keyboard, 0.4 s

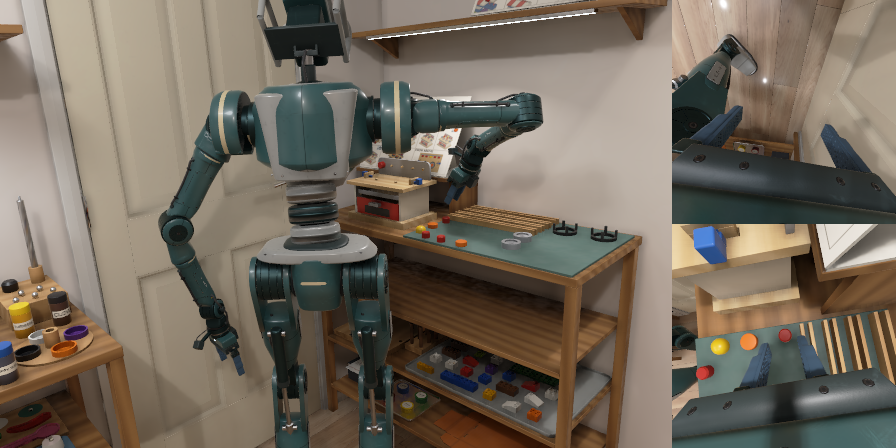R 364 429 1731, -32 87 38, 70 -5 71, 38. L -383 873 1505, 16 98 12, -62 0 79, 110. Base. Camera 1387, -2 28 96, 100 6 0

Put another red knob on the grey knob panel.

R> a3 f28 w8 e2 j3
